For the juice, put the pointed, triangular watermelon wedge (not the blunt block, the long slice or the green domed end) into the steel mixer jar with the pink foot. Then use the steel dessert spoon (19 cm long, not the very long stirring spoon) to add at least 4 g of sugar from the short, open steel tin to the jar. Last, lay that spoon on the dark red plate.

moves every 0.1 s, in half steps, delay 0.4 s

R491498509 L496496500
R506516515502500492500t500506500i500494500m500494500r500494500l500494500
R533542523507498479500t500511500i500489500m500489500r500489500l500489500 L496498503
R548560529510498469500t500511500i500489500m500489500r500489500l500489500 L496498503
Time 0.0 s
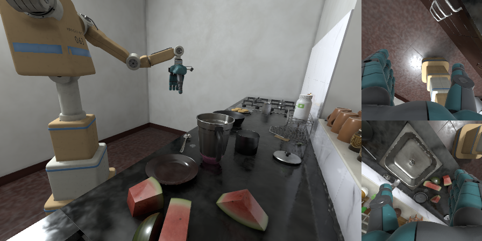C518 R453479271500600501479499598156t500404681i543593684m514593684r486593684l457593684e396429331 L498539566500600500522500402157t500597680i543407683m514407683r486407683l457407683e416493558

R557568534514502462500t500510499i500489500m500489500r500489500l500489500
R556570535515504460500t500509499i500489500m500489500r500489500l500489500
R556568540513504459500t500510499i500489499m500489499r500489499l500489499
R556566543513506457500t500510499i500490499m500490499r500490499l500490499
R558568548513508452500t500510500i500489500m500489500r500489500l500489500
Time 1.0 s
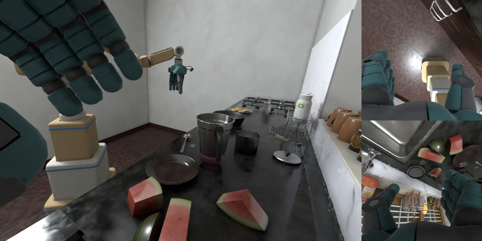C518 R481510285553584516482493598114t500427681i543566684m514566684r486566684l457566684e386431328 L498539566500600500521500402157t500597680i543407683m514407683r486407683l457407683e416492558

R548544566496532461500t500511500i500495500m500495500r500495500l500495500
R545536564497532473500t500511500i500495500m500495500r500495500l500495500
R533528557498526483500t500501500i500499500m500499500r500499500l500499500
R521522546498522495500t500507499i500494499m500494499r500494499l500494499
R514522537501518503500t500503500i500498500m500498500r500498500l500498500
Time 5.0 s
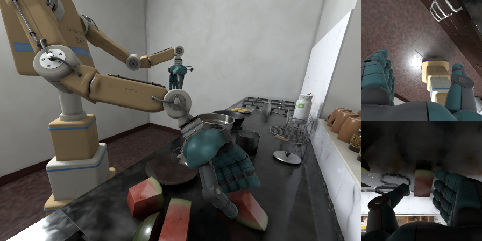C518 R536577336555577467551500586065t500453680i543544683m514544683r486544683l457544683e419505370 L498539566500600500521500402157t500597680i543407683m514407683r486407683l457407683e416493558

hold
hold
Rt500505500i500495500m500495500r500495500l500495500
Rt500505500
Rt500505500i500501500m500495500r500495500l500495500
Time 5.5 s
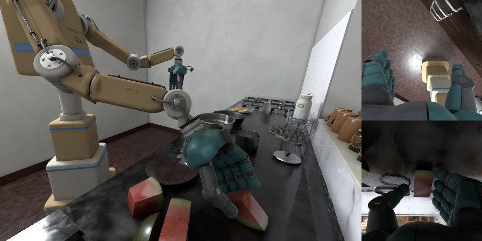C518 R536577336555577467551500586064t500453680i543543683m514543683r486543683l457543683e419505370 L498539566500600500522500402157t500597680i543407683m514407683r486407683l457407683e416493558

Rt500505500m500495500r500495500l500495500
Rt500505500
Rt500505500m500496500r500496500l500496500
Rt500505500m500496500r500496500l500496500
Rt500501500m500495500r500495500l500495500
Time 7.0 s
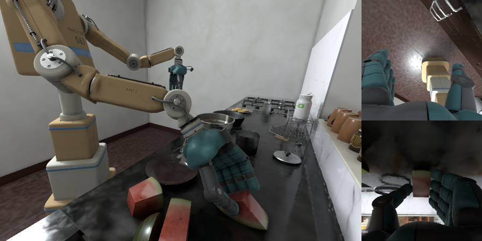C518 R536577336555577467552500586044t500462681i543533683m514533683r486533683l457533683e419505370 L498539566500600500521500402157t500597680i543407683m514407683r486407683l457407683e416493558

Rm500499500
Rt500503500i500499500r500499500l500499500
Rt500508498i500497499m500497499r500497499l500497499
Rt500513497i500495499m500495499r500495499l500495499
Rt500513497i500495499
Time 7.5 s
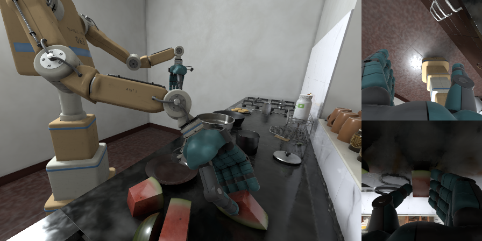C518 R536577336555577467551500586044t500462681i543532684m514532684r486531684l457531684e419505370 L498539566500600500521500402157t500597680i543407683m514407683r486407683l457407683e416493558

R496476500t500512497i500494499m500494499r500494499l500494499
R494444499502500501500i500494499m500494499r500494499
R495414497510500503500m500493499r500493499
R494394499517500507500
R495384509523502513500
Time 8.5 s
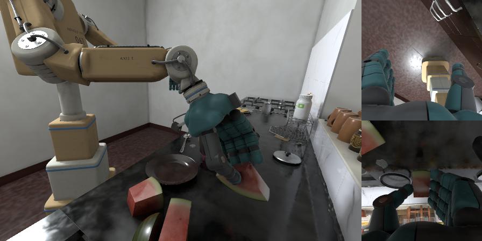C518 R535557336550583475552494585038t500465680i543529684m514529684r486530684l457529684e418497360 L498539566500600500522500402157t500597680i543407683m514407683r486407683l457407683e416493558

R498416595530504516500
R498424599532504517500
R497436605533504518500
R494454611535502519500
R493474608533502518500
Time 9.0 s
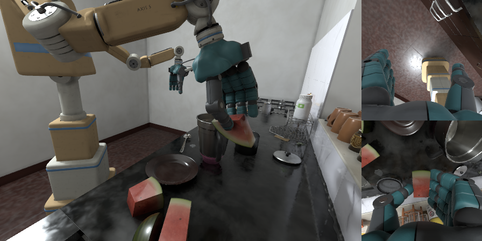C518 R535529357535594499559479578038t500465680i543529684m514529684r486529684l457529684e428484359 L498539566500600500521500402157t500597680i543407683m514407683r486407683l457407683e416493558

R492488596529504518500
R491498578522504514500
R493502553513504509500
R493502528507504504500
R493496512504500502500
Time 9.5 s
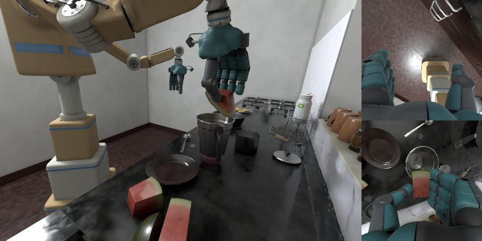C518 R534518385518595526566468568038t500465680i543529684m514529684r486529684l457529684e440477368 L498539566500600500521500402157t500597680i543407683m514407683r486407683l457407683e416493558

R495494502502500501500
hold
hold
R495518504
R495544504
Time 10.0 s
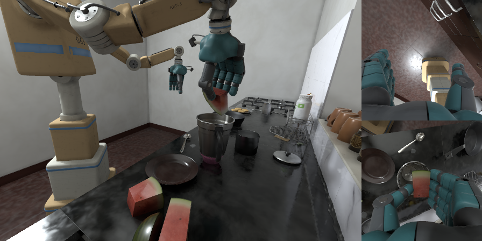C518 R534519395512593534570467564038t500465680i543529684m514529684r486529684l457529684e443477374 L498539566500600500522500402157t500597680i543407683m514407683r486407683l457407683e416493558

R495560504
R495558504
R494554503
R494542503
R494524503
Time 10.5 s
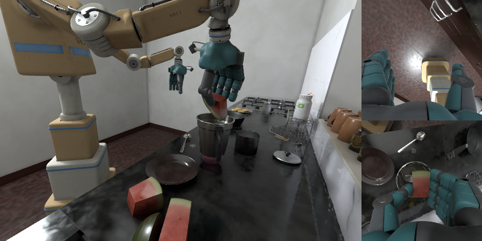C518 R534526395512593535570467563038t500465680i543529684m514529684r486529684l457529684e443479375 L498539566500600500521500402157t500597680i543407683m514407683r486407683l457407683e416493558

R496510503
R497500501
R495496502
hold
hold
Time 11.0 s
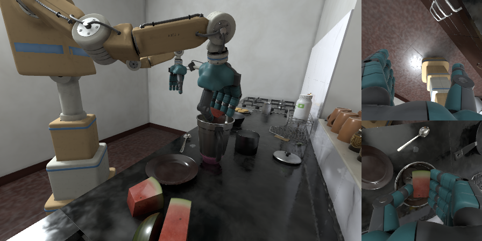C518 R534539396512593535570467563038t500465680i543529684m514529684r486529684l457529684e442484377 L498539566500600500521500402157t500597680i543407683m514407683r486407683l457407683e416493557

hold
hold
hold
R495494504
hold
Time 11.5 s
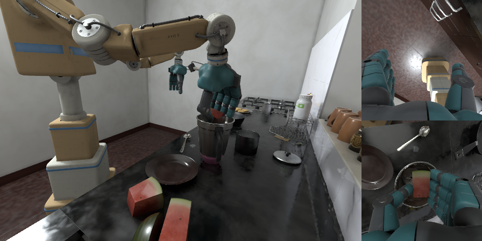C518 R534539396512593535570467563038t500465680i543529684m514529684r486529684l457529684e441485377 L498539566500600500521500402157t500597680i543407683m514407683r486407683l457407683e416493558

hold
hold
Rt500505499i500497499m500497499r500497499l500498499
Rt500501500i500501500m500501500r500501500l500501500
Rt500499500
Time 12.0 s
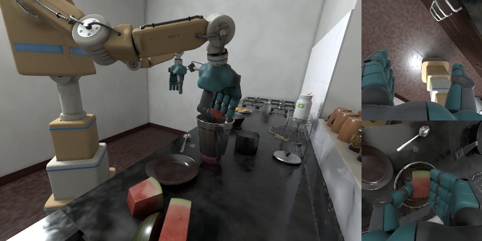C518 R534540396512593535570467563038t500465680i543529684m514529684r486529684l457529684e441485377 L498539566500600500521500402157t500597680i543407683m514407683r486407683l457407683e416493557

Rt500499500i500502500m500502500r500502500l500502500
Rt500498500i500502500m500502500r500502500l500502500
Rt500497500i500504500m500504500r500504500l500504500
Rt500494500i500507500m500507500r500507500l500507500
Rt500496500
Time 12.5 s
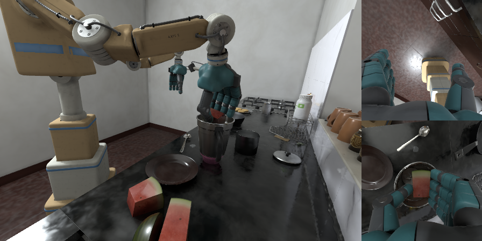C518 R534540396512593535570467563041t500464680i543531684m514531684r486531684l457531684e441485377 L498539566500600500521500402157t500597680i543407683m514407683r486407683l457407683e416493557

R495496502t500497500
Rt500498500
R495482502
R495458502
R493442508499496497500
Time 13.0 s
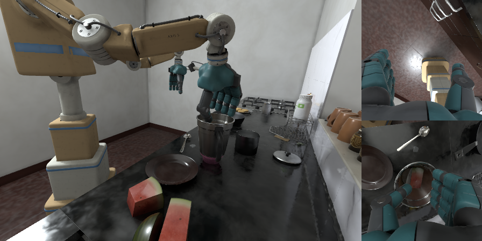C518 R534539396512593535570467563052t500460680i543538684m514538684r486538684l457538684e442485377 L498539566500600500521500402157t500597680i543407683m514407683r486407683l457407683e416493557

R490442518498488499500
R487454532498478499500
R486466547496468498500
R481480560496458498500
R478490568495450497500
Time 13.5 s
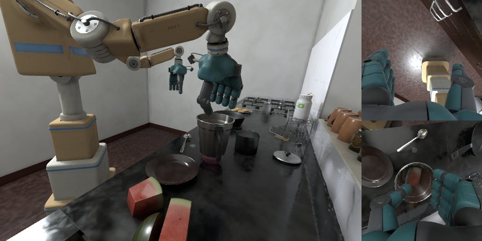C518 R533531397513593534568467565054t500459680i543538684m514538684r486538684l457538684e442483376 L498539566500600500521500402157t500597680i543407683m514407683r486407683l457407683e416493557

R477498570497446494500
R476504569498444492500
R477510563499444490500
R479514559500446488500
R479520555500446488500
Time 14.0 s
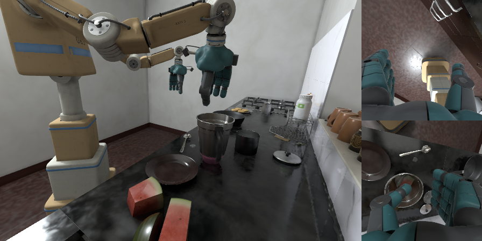C518 R529526411502594534538468587054t500458680i543538684m514538684r486538684l457538684e446482383 L498539566500600500521500402157t500597680i543407683m514407683r486407683l457407683e416493557

R478526547498446487500
R478530540496446486500
R477536533496448486500
R477540526494448485500
R477542521492448486500
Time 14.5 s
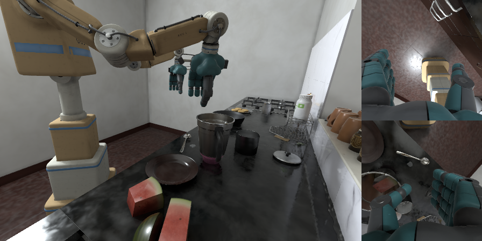C518 R524531427494595532486468594054t500458680i543539684m514539684r486539684l457539684e447487393 L498539566500600500522500402157t500597680i543407683m514407683r486407683l457407683e416493557

R477544517489448487500
R474546513488446489500
R474548511488446489500
R473548508488448489500
R473548508488448489500
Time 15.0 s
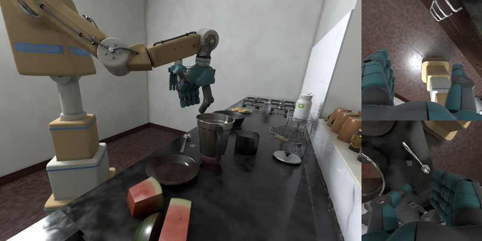C518 R519542435493597523438478575054t500458680i543539684m514539684r486539684l457539684e444494401 L498539566500600500522500402157t500597680i543407683m514407683r486407683l457407683e416493557

R471548507487446491500
R474544506487450491500
R477538505489458491500
R481526505492468493500
R486516504495478497500
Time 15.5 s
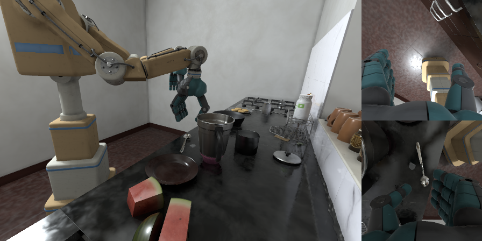C518 R513557437495599509407492536054t500458680i543539684m514539684r486539684l457539684e437504408 L498539566500600500521500402157t500597680i543407683m514407683r486407683l457407683e416493557

R490508501498488499500
hold
hold
hold
hold
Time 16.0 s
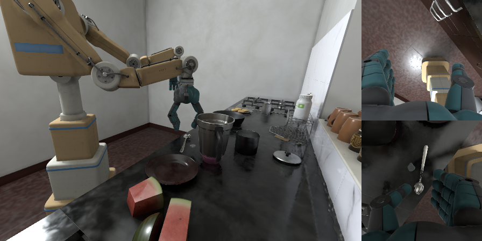C518 R508565438499600500400499504054t500458680i543539684m514539684r486539684l457539684e430512413 L498539566500600500521500402157t500597680i543407683m514407683r486407683l457407683e416493557

hold
R498498499
hold
hold
hold
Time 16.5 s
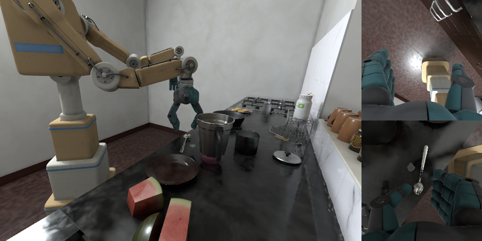C518 R508566438499600501400499504054t500458680i543539684m514539684r486539684l457539684e429512412 L498539566500600500521500402157t500597680i543407683m514407683r486407683l457407683e416493557

R503526499498500499500t500505501i500494500m500494500r500494500l500494500
R508554498498502499500t500511501i500489500m500489500r500489500l500489500
R505564498t500503500i500498500m500498500r500498500l500498500
R504556500t500501500i500498500m500498500r500498500l500498500
R499544502t500504500i500496500m500496500r500496500l500496500
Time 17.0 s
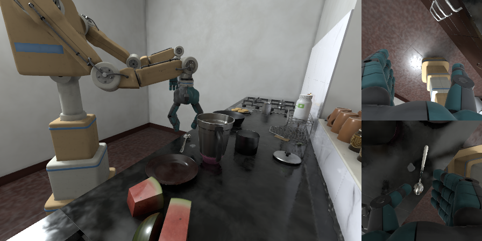C518 R508566438499600501400499504054t500458680i543539684m514539684r486539684l457539684e429512412 L498539566500600500521500402157t500597680i543407683m514407683r486407683l457407683e416493557

R496530500t500505499i500496499m500496499r500496499l500496499
R496518500t500510498i500495499m500495499r500495499l500495499
R496508500t500504500i500498500m500498500r500498500l500498500
Rt500504499i500498500m500498500r500498500l500498500
Rt500507498i500496499m500496499r500496499l500496499
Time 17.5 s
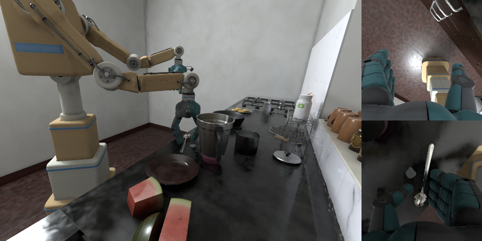C518 R510582438499600500400499505040t500464681i543531684m514531684r486531684l457531684e430511415 L498539566500600500521500402157t500597680i543407683m514407683r486407683l457407683e416493557

Rt500510497i500495499m500495499r500495499l500495499
Rt500507498i500496499m500496499r500496499l500496499
Rt500503500i500498500m500498500r500498500l500498500
R498496499t500501500i500498500m500498500r500498500l500498500
R498492499
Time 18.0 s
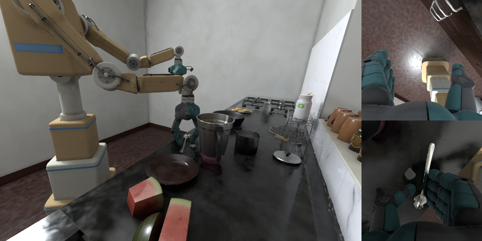C518 R510584438500600500400500504029t500471679i543526683m514526683r486526683l457526683e430512415 L498539566500600500521500402157t500597680i543407683m514407683r486407683l457407683e416493557

R498492499t500501500i500498500m500498500r500498500l500498500
Rt500502500
Ri500499500m500499500r500499500l500499500
Rt500500502i500498501m500498501r500498501l500498501
Ri500498501m500498501r500498501l500498501
